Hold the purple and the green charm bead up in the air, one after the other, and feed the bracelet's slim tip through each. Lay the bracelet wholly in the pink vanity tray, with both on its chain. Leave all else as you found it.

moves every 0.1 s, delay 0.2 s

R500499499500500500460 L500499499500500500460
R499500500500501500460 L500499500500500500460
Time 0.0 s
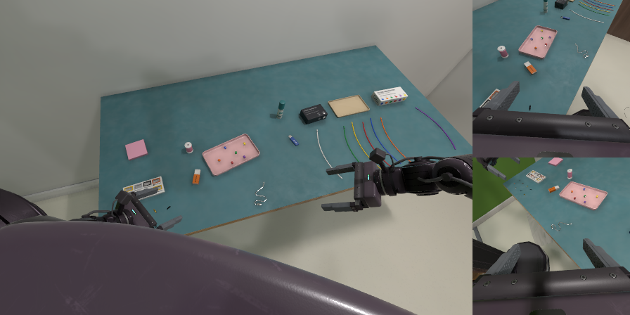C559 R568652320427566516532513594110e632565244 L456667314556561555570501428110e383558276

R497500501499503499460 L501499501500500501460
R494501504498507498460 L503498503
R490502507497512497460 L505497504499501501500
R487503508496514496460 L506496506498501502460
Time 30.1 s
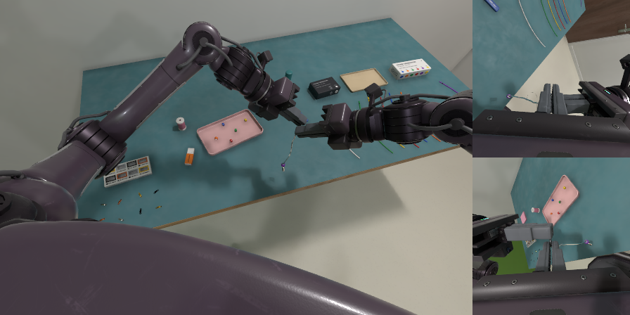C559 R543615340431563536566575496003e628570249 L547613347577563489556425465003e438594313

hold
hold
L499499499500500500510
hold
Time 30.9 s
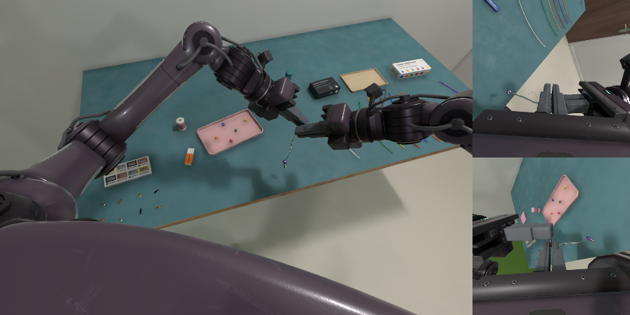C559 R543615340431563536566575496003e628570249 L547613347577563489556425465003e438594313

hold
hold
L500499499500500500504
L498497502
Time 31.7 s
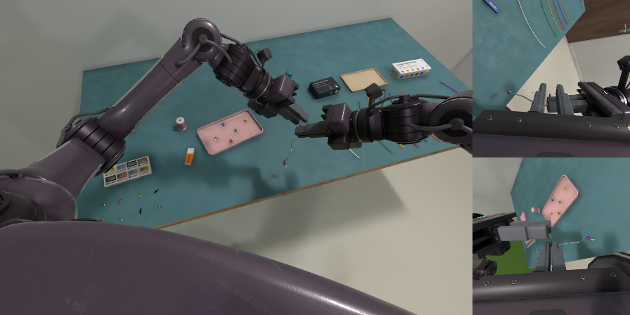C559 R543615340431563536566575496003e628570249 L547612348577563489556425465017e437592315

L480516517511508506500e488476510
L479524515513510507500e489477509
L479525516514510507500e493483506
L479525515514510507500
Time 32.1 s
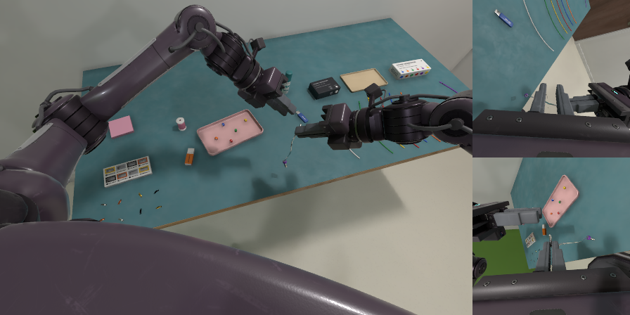C559 R543615340431563536566575496003e628570249 L539614356572569490557433453017e432582319

L479525515513509508500
L479525515513509508500
L480524516513510508500
L479524515512511508500
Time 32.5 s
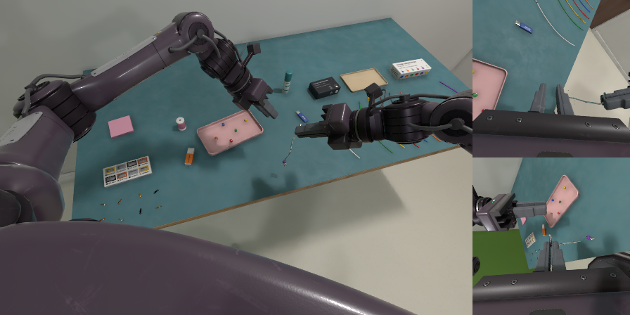C559 R543615340431563536566575496003e628570249 L530626363563578495555451432017e429577321

L479524515511512508500
L479525515510512509500
L480525515510512509500
L479524515510512509500
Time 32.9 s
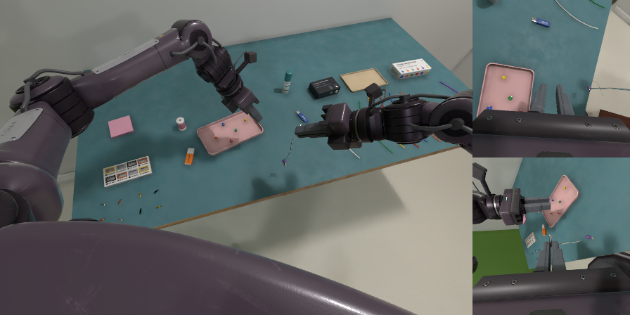C559 R543615340431563536566575496003e628570249 L521637371552585500547471416017e429575321

L479523515511512509500e508502502
L482524513510510508500
L485526510507508506500
L490524507505506504500
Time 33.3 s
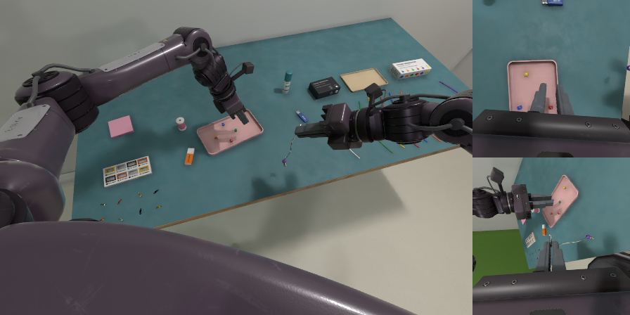C559 R543615340431563536566575496003e628570249 L513647377542591504535488407017e431574323

L496518502
L499510499
L500503498
hold
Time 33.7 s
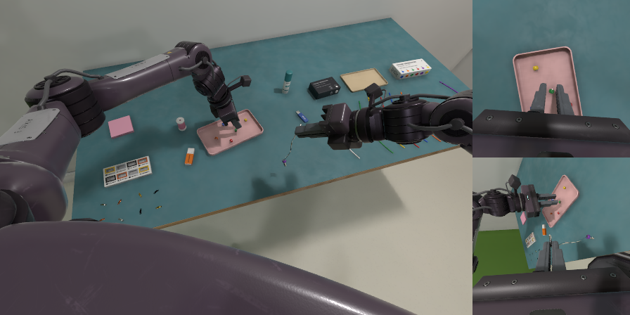C559 R543615340431563536566575496003e628570249 L507659381535593508524500403017e433576322

L500499499
hold
hold
hold
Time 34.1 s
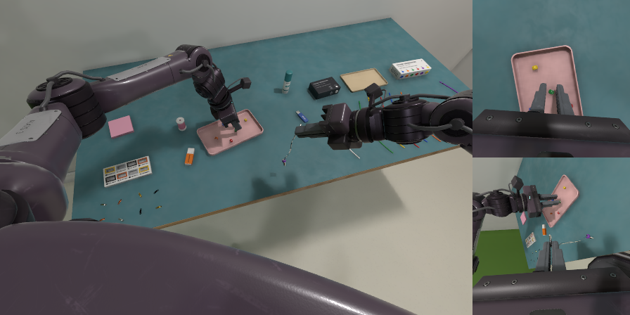C559 R543615340431563536566575496003e628570249 L507660381535593509524500403017e434577322

L500499498500502500500
L500499498500505500500
L499499497500508500500
L499499497500510500500
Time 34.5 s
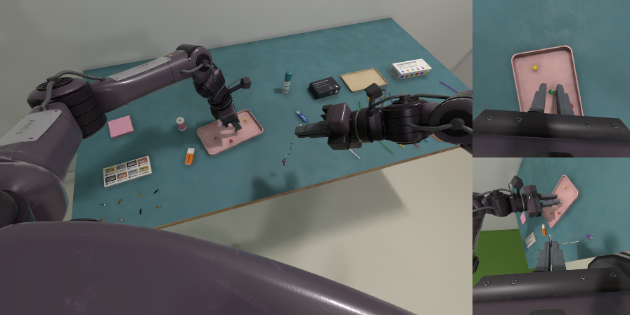C559 R543615340431563536566575496003e628570249 L508660381535593508523500403017e434576322

L500499498500510500500
L500499497500508500500
L500499497500506500500
hold
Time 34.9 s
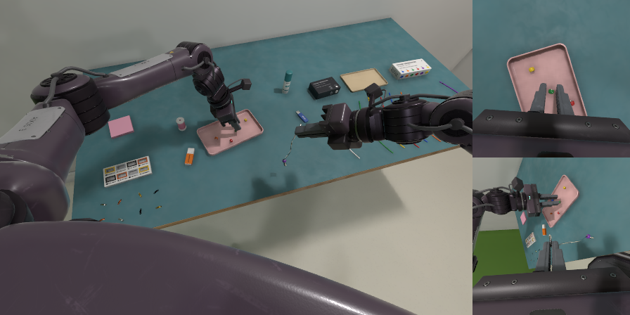C559 R543615340431563536566575496003e628570249 L508660381536593503510500400017e436575324

hold
hold
hold
L499500499
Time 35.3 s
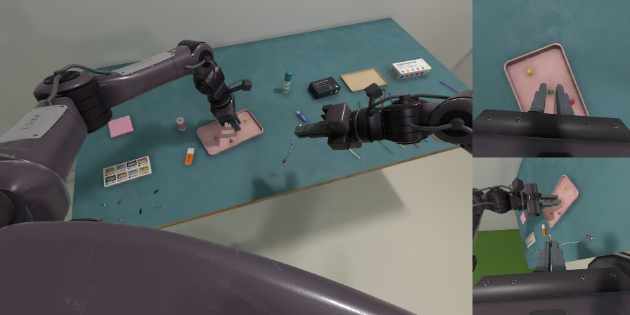C559 R543615340431563536566575496003e628570249 L508660380536593501504500400017e437575324

L499502499500501500500
L499504498
L500504498
L500504498
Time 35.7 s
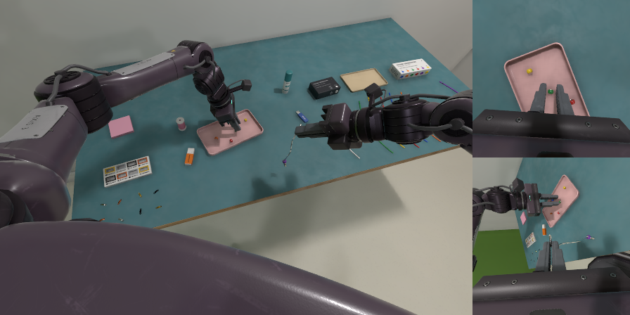C559 R543615340431563536566575496003e628570249 L507661380536593501504499400017e437575324

L500503499501501500500
L500503499
L500504499
L499504498
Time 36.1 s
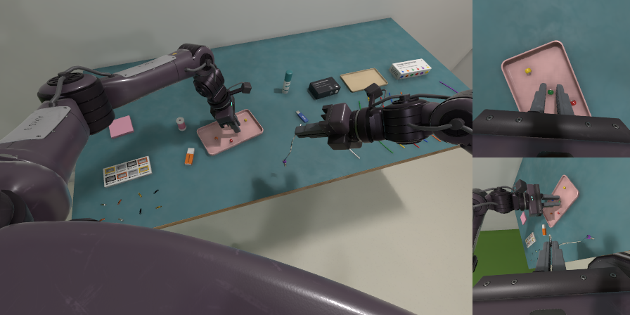C559 R543615340431563536566575496003e628570249 L507663380536593501503500400017e438575324

L499503498
L500503498
L500503498
L500502499
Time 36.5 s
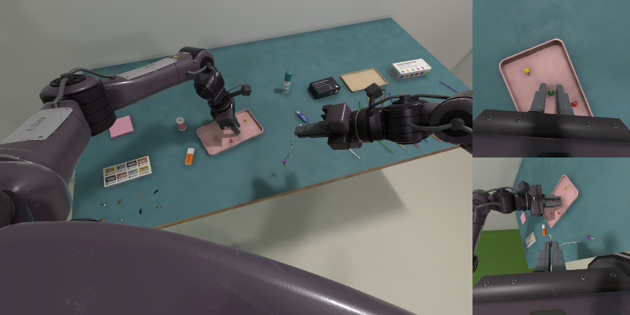C559 R543615340431563536566575496003e628570249 L507665380536593501503500400017e438576324

hold
hold
L499499499500500500492
hold
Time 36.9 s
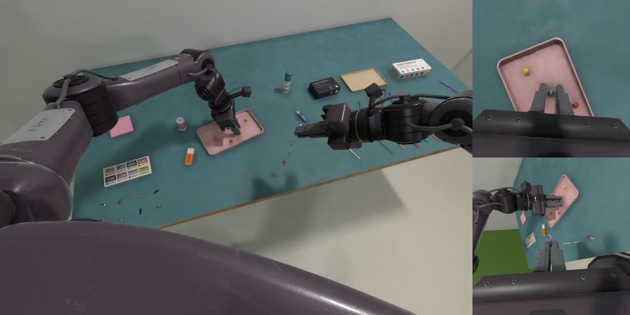C559 R543615340431563536566575496003e628570249 L508666380536593501502500400017e439577324

hold
hold
hold
hold
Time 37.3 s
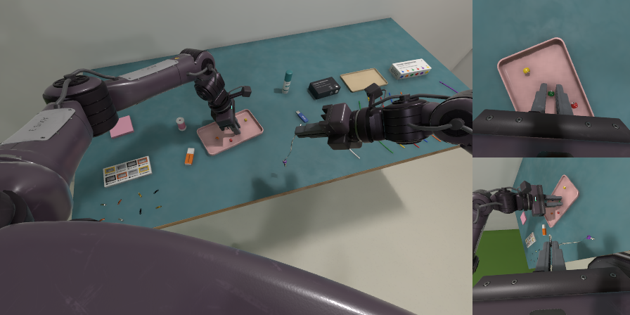C559 R543615340431563536566575496003e628570249 L507666380536593501502500400012e439576324

hold
hold
hold
L499493498
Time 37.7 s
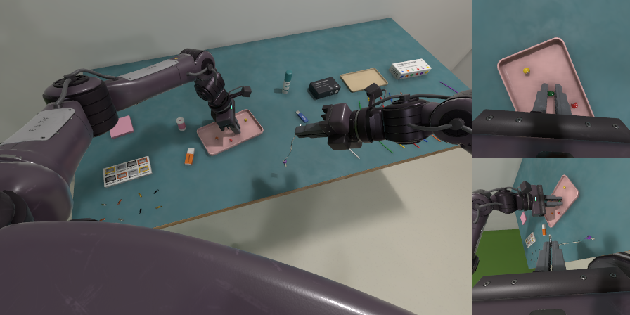C559 R543615340431563536566575496003e628570249 L507666380536593501502500400012e439576324

L500487498500499500500
L504480496499496498500
L508476493498493496500
L512476491496490494500
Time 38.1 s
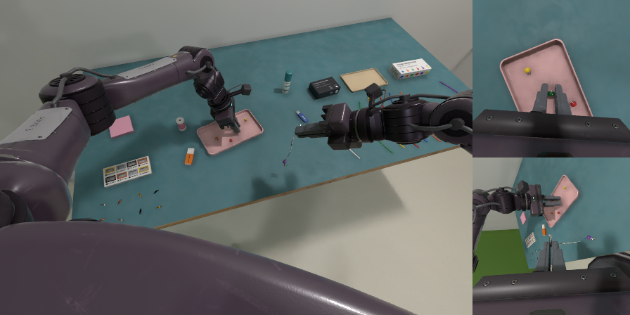C559 R543615340431563536566575496003e628570249 L507663380536593501503500400012e438576324

L516478489495487492500
L517479488495486491500
L517478488495486491500
L517478488495486491500
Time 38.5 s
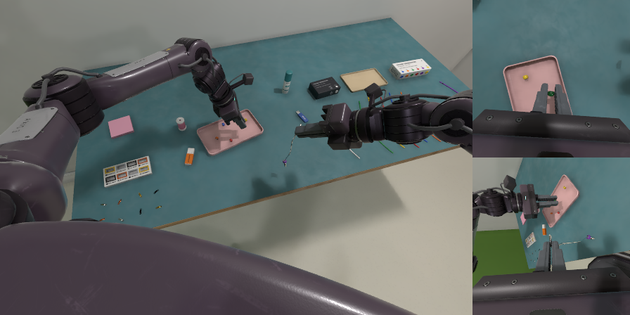C559 R543615340431563536566575496003e628570249 L513653377544590502518494402012e432576322

L517478489495485491500
L517478489495485491500
L517479489495486491500
L517479489495487491500
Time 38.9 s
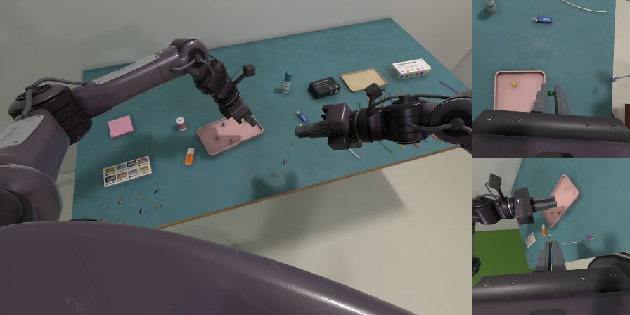C559 R543615340431563536566575496003e628570249 L521644372555583507538483409012e426578319

L516478489494487491500
L517478488493488490500
L517478488492489490500
L517478488492489490500
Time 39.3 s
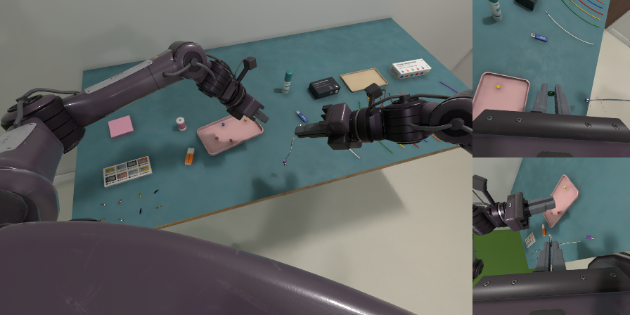C559 R543615340431563536566575496003e628570249 L528634368563576513553469421012e423581316

L517478488491489489500
L517478488491489489500
L516478489491489490500
L516478489492489490500
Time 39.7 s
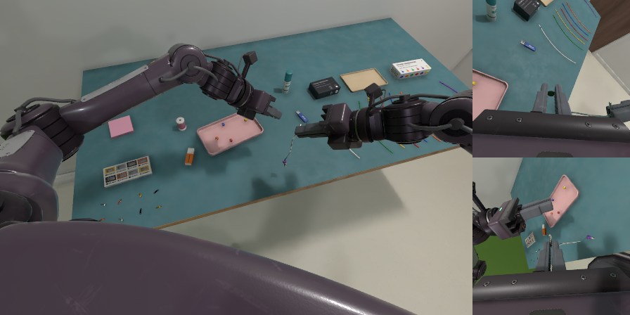C559 R543615340431563536566575496003e628570249 L536625363572567516559451436012e422584313

L516478489492490489500
L515479489492490489500
L514481488492491491500
L509489486495494494500
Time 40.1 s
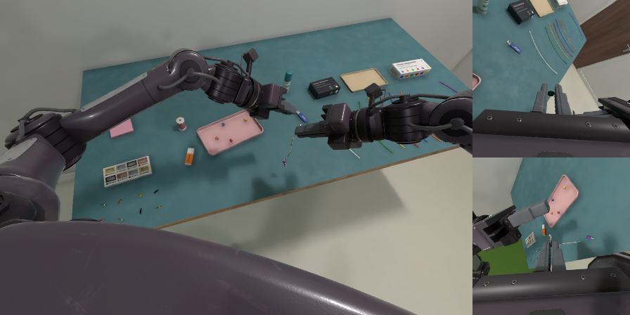C559 R543615340431563536566575496003e628570249 L543616359579558520559434453012e422587311

L504499483498497497500
L500503484
L498504486500499499500
L499502491
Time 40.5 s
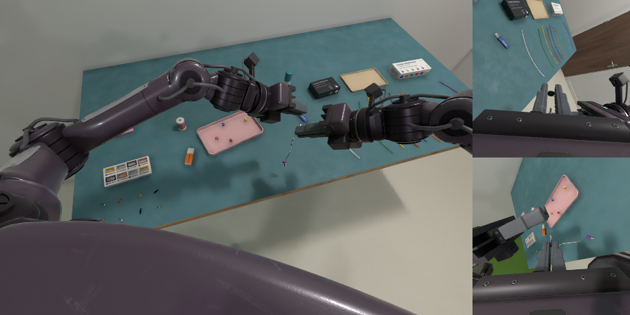C559 R543615340431563536566575496003e628570249 L547611354582552523557426465012e422591308

hold
hold
hold
L499499499
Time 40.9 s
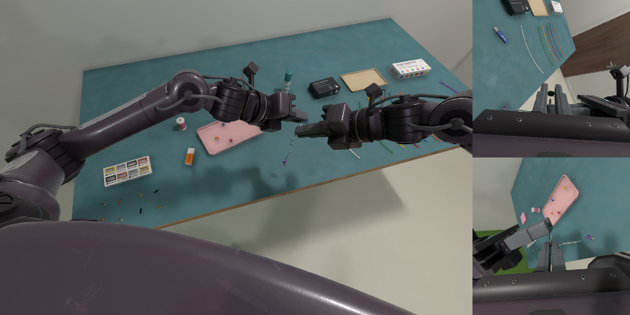C559 R543615340431563536566575496003e628570250 L547612349583551524556425466012e420592307

hold
hold
hold
hold
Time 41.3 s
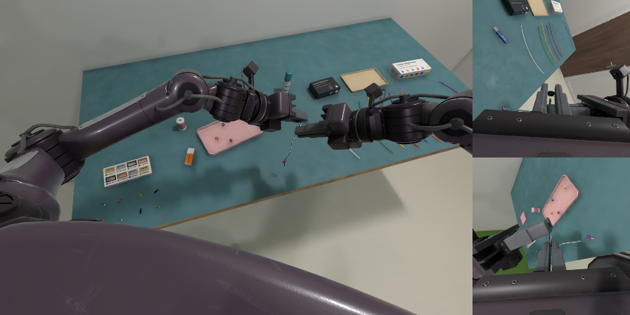C559 R543615340431563536566575496003e628570249 L547612349583551524556425465012e420592307

hold
hold
hold
hold
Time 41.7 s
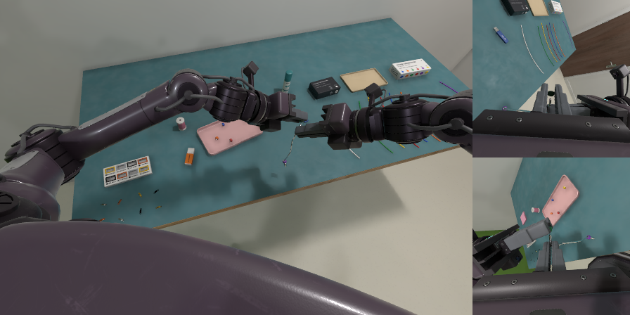C559 R543615340431563536566575496003e628570249 L547612349583551524556425465012e420592307

hold
hold
hold
hold
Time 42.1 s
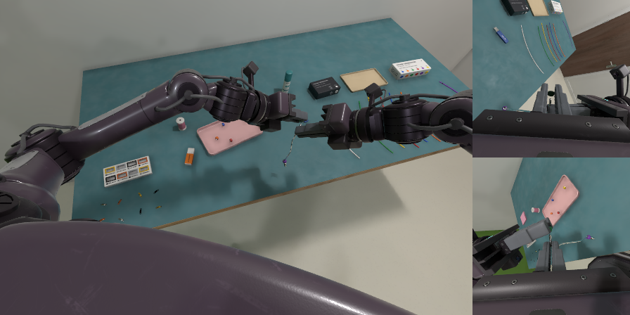C559 R543615340431563536566575496003e628570249 L547612349583551524556425465012e420592307

hold
hold
hold
hold
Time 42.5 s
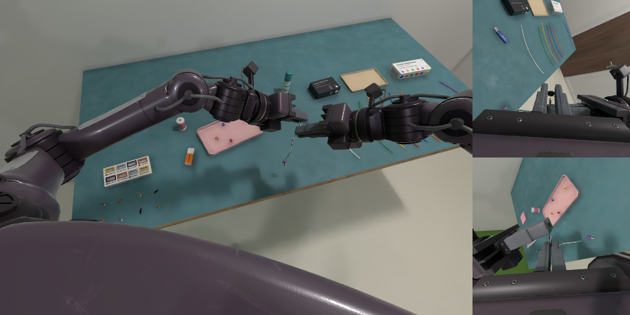C559 R543615340431563536566575496003e628570249 L547612349583551524556425465012e420592307

R500499501
R500498502
R501498503
R501498503
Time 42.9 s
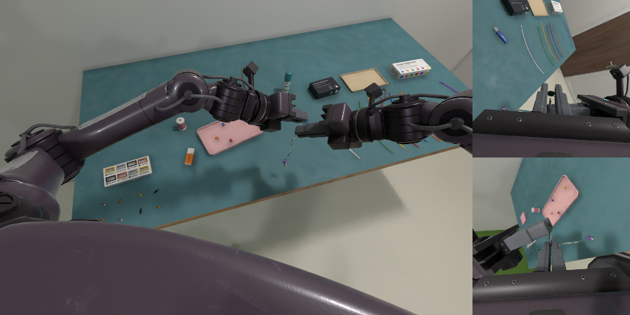C559 R543615341431563536566575496003e628570250 L547612349583551524556425465012e420592307

R501498503
R501498503
R501498503
R501499503
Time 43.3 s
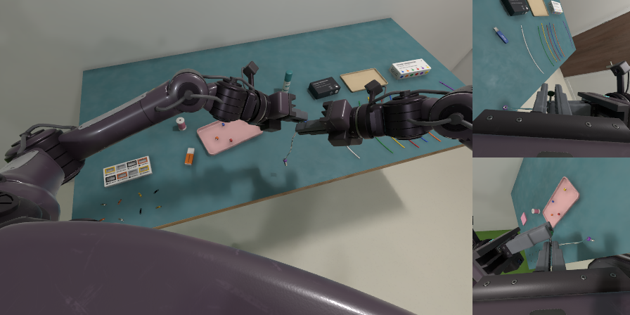C559 R544614342431563536566575496003e627570251 L547612349583551524556425465012e420592307

hold
hold
hold
hold
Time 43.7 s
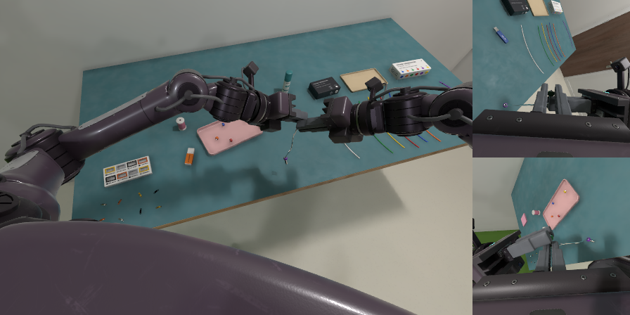C559 R544614344431563536566575496003e627570252 L547612349583551524556425465012e420592307

hold
hold
L499499499500500500507
hold
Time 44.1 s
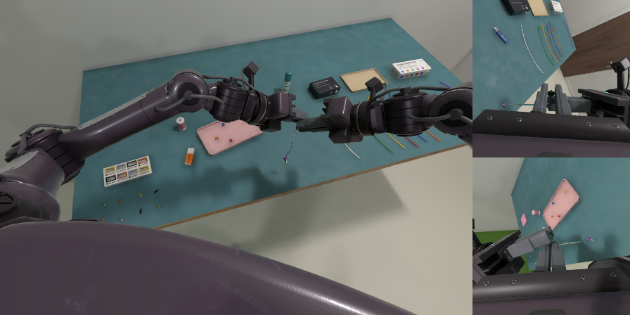C559 R544614344431563536566575496003e627570252 L547612349583551524556425465012e420592307

hold
hold
L500499499500501501500
L501500500498503502500
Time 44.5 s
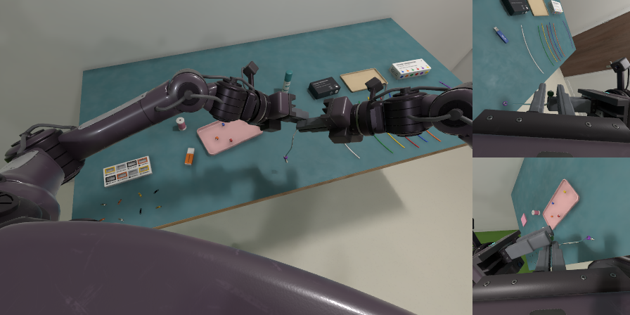C559 R544614344431563536566575496003e627570252 L547612349583551524556425466019e420592307

L501500501495506503500
L501500501493509504500
L502499501492511505500
L502500502491512505500
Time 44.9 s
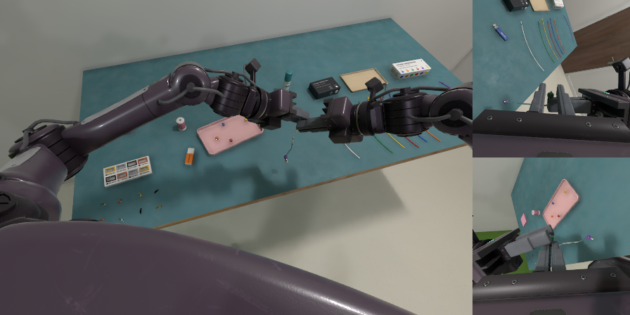C559 R544614344431563536566575496003e627570252 L547612350582553520557425465019e422591309

L501499501492511505500
L500499501494509505500
L500499500495507504500
L500499499
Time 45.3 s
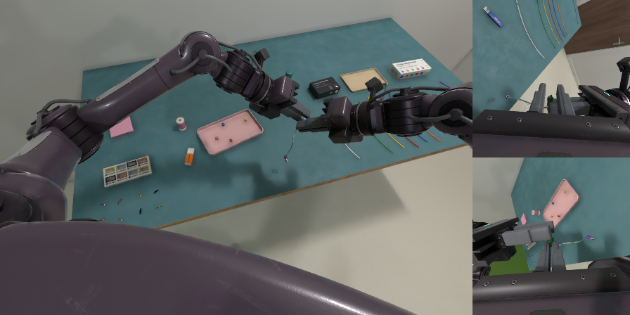C559 R544614344431563536566575496003e627570252 L548613351579561497556425465019e430586316

L500499499499501500500
L499499499
L499499499500500500490
hold
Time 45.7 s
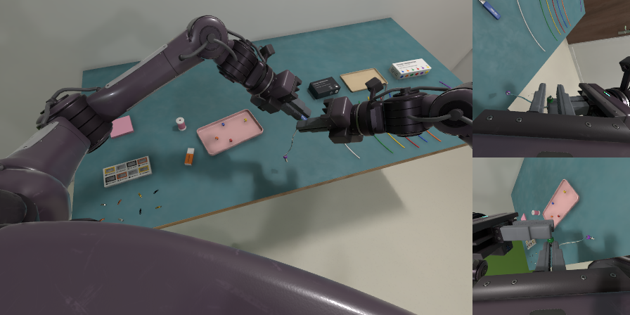C559 R544614344431563536566575496003e627570252 L549612351577563489556425466019e434583319

hold
hold
hold
L499499497
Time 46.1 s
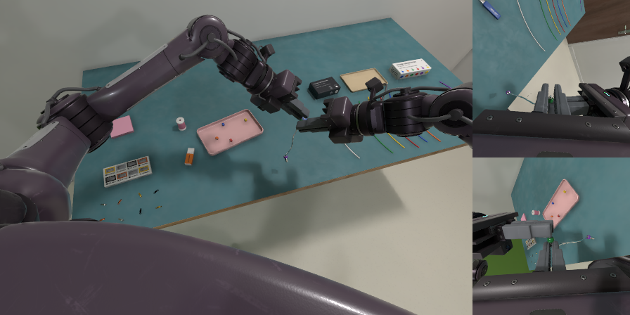C559 R544614344431563536566575496003e627570252 L549612351577563489557425466009e434583319

L498500496
L498500496
L498500496
hold
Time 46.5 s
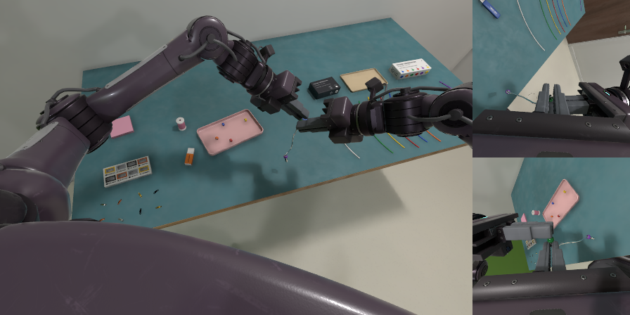C559 R544614344431563536566575496003e627570252 L548613351577563489557425466007e433583319

hold
L500499499500500500493
hold
hold
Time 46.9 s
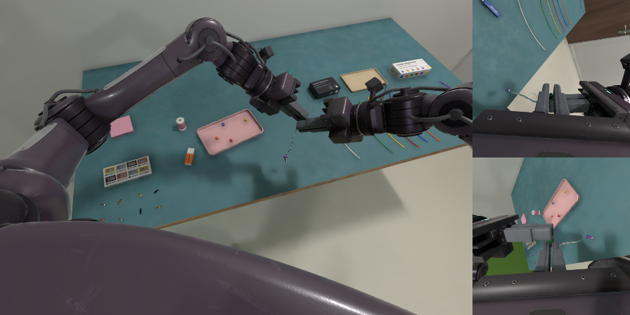C559 R544614344431563536566575496003e627570252 L548613350577563489557425466007e433584319

hold
hold
hold
hold
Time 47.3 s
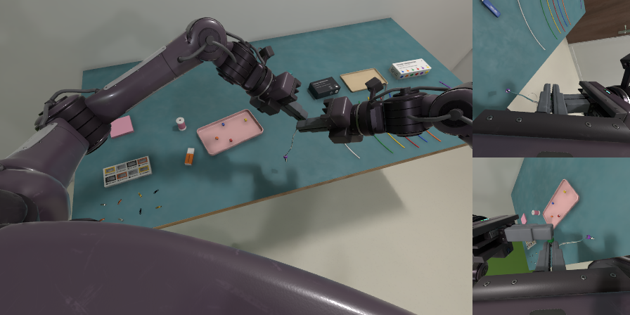C559 R544614344431563536566575496003e627570252 L548613350577563489557425466003e433584319

R499499499500500500513
hold
hold
hold
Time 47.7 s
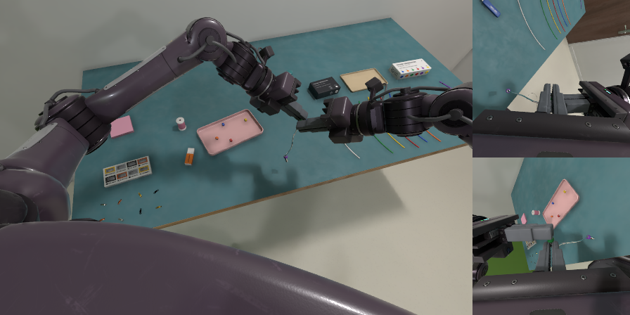C559 R544614344431563536566575496003e627570252 L548613350577563489557425466003e433584319

R500499499
R501499501
R501499503
R501499503
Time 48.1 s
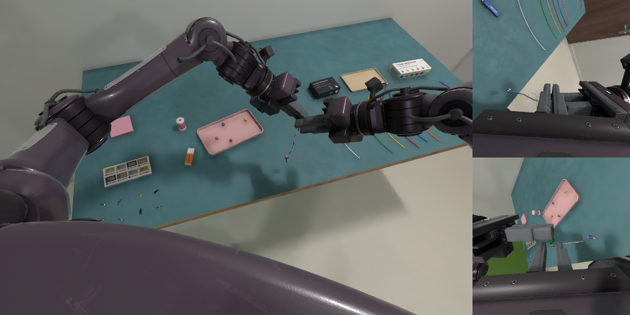C559 R544614344431563536566575496016e627570252 L548613350577563489557425466003e433584319

R501499503
hold
hold
R500499498500500500493
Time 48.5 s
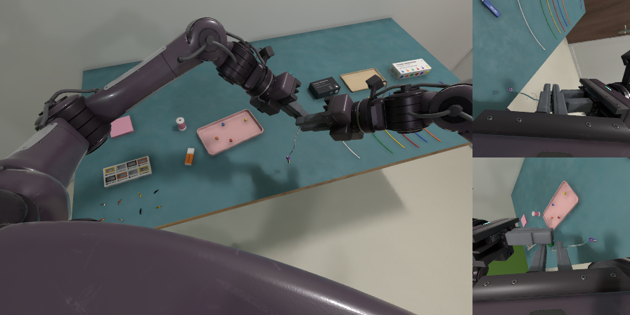C559 R545614346431563536566575496016e626570253 L548613350577563489557425466003e433584319

hold
hold
hold
hold
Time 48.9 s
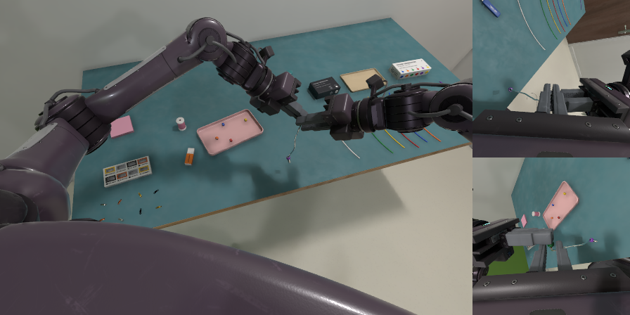C559 R545614346431563536566575496012e626570253 L548613350577563489557425466003e433584319

R498500495
R497501491
R495502487
R494502484
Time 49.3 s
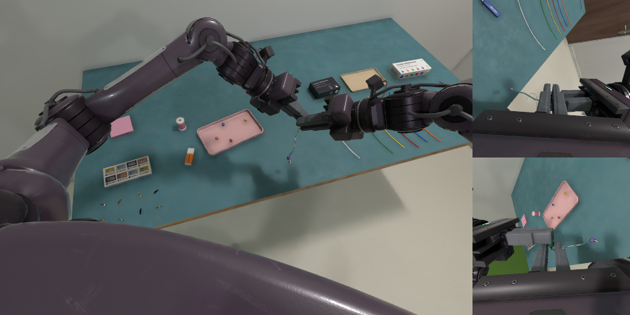C559 R545614345431563536566575496012e626570252 L548613350577563489557425466003e433584319

R495502484
R496502487
R497501492
hold
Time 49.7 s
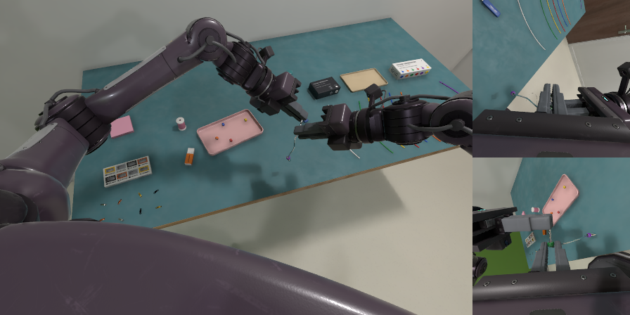C559 R543615339431563536566575496012e628570248 L548613350577563489557425466003e433584319

R499499499
hold
hold
hold
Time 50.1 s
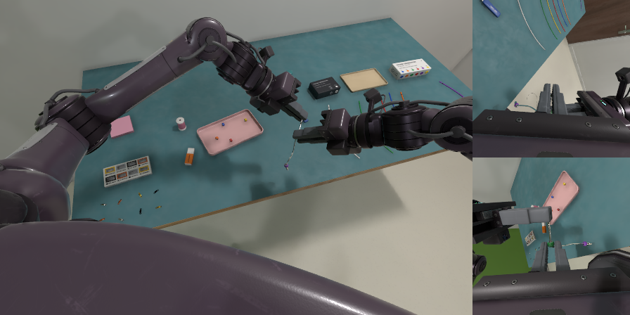C559 R542615337431563536566575496012e628571247 L548613350577563489557425466003e433584319

hold
hold
hold
hold
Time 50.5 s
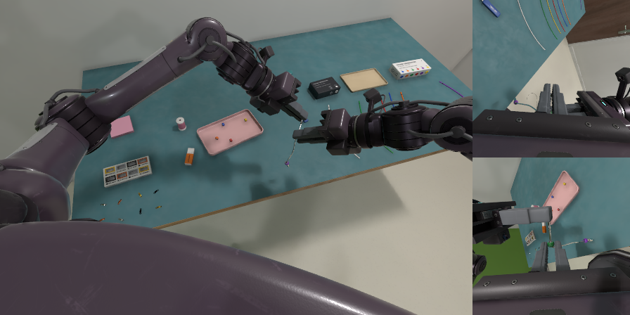C559 R542615337431563536566575496012e628571247 L548613350577563489557425466003e433584319

hold
hold
hold
hold
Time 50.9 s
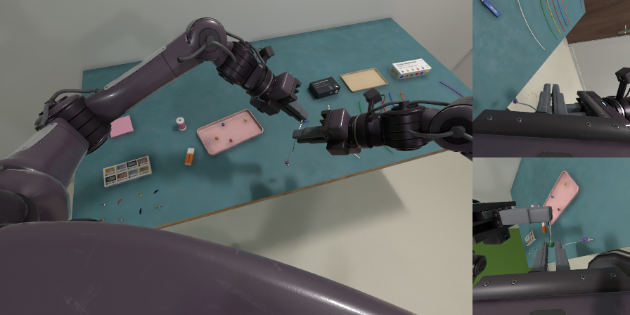C559 R542615337431563536566575496012e628571247 L548613350577563489557425466003e433584319

hold
hold
hold
hold
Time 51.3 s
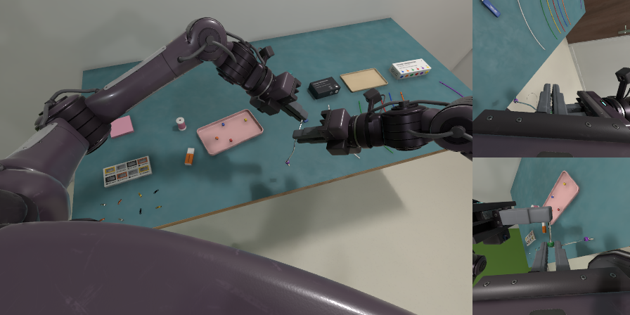C559 R542615337431563536566575496012e628571247 L548613350577563489557425466003e433584319

hold
hold
hold
hold
